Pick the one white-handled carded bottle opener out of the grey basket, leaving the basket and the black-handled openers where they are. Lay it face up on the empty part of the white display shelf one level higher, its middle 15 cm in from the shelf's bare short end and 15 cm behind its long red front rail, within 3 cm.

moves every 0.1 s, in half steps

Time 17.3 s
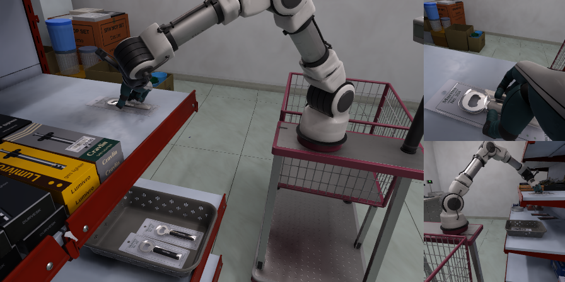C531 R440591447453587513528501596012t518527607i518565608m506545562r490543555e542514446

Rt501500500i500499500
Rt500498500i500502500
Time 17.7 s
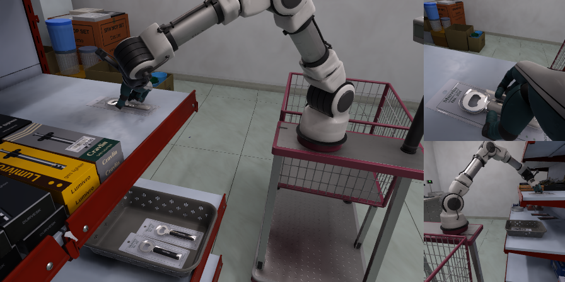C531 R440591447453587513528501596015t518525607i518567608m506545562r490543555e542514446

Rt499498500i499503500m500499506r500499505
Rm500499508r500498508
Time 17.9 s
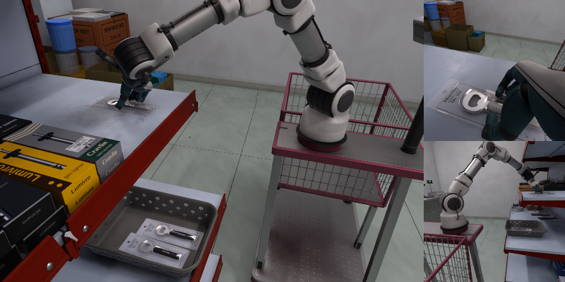C531 R440591447453587513528501596018t517523607i517570608m506544566r490542558e542514446

Rm500499507r500498508
R504490501t498492500i499509499m500500506r500499505
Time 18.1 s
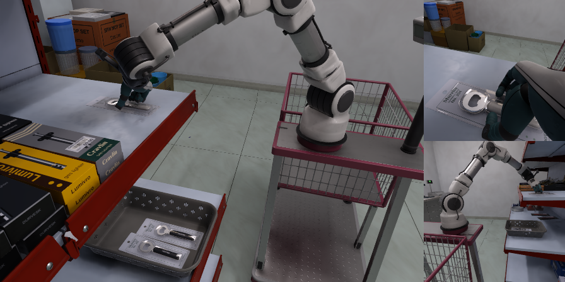C531 R440591447453587513528501596019t517523607i517570608m506543571r490541564e542514446

R506478502r500499503
R513466503t499494500i499507500
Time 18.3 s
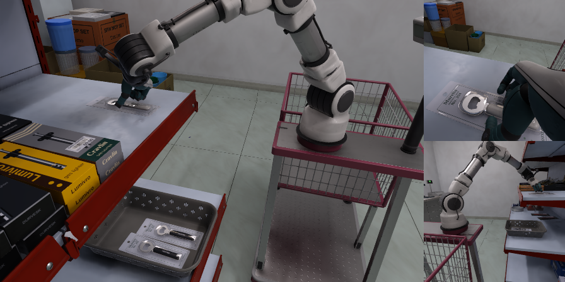C531 R441588447453587513528501596029t515516607i516578607m506543573r490540565e543513447

R522458504m500500501r500500501
R536454506
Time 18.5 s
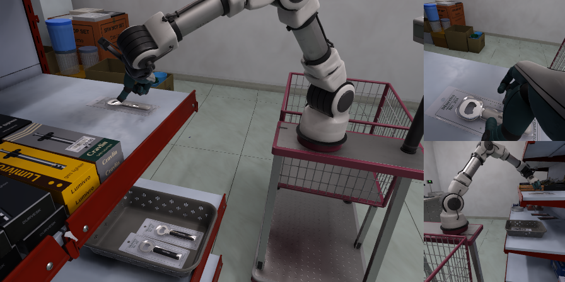C531 R443584447453587513528501596030t515516607i516579608m506543574r490540566e545511448

R552452508500498503500
R567454509501496506500
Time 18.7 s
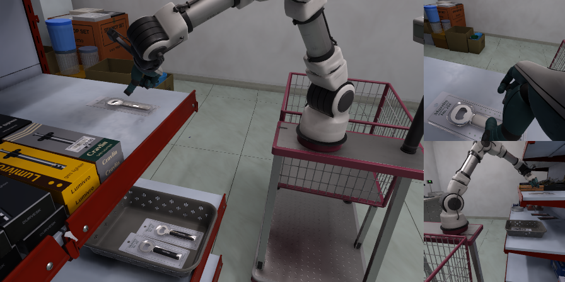C531 R448580448452587513528501596030t515516607i516579608m506543574r490540566e550507450

R583456511502494507500
R590466512502492507500
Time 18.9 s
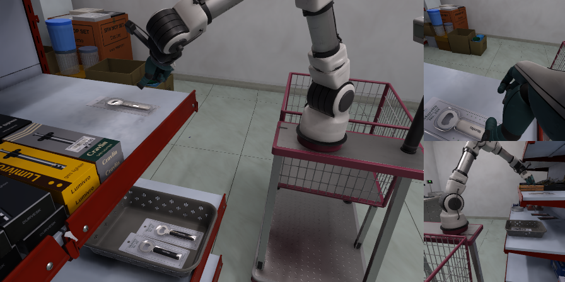C531 R458575449448585512524501597030t515516607i516579608m506543574r490540566e559501453

R590474512504492508500
R583480511504494508500
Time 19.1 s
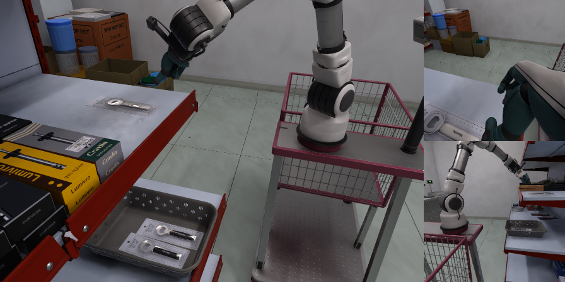C531 R468573450445583511521501598030t515516607i516579608m506543574r490540566e568496458

R573486511502494507500
R563490511502494507500
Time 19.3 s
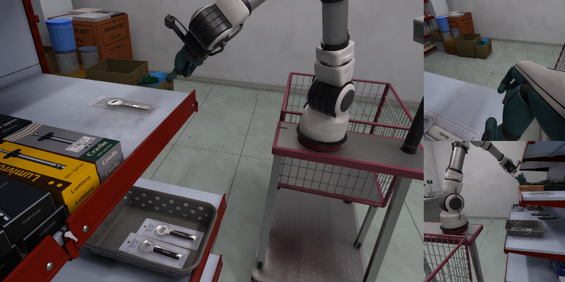C531 R475572451443581511519501598030t515516607i516579608m506543574r490540566e575493461

R552492508501494506500
R543494506502496504500
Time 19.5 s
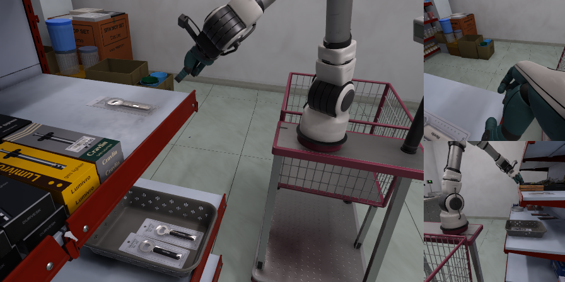C531 R480571452440580510517501599030t515516607i516579608m506543574r490540566e580491465

R532496505502496504500
R522496504
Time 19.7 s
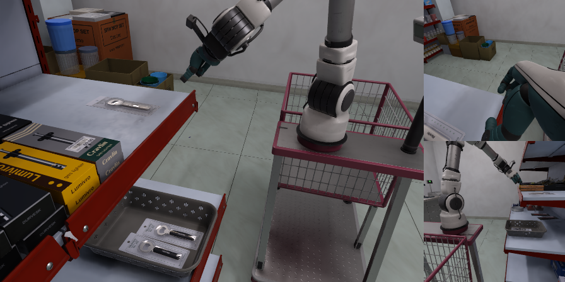C531 R483571452439579509515500599030t515516607i516579608m506543574r490540566e583490466

hold
hold
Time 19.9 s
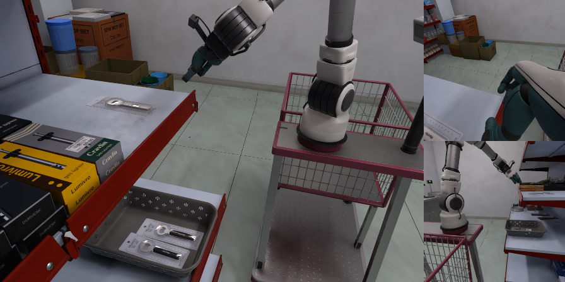C531 R484571452439579509515500599030t515516607i516579608m506543574r490540566e584490467

hold
hold
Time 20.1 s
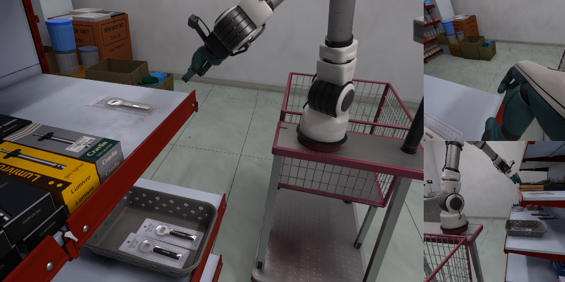C531 R483571452439579509515500599030t515516607i516579608m506543574r490540566e584490467

hold
hold
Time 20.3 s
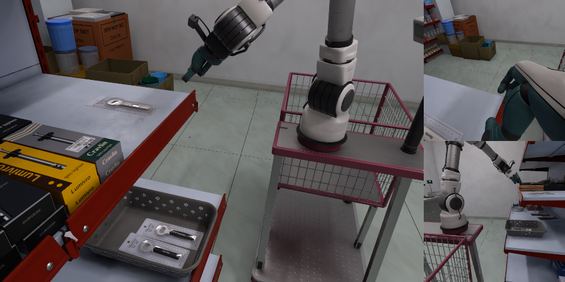C531 R483571452439579509515500599030t515516607i516579608m506543574r490540566e584490467

hold
hold
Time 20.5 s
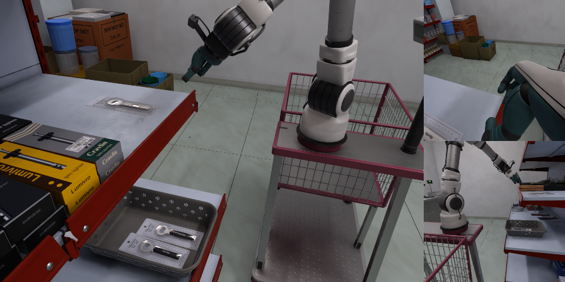C531 R483571452439579509515500599030t515516607i516579608m506543574r490540566e584490467

done
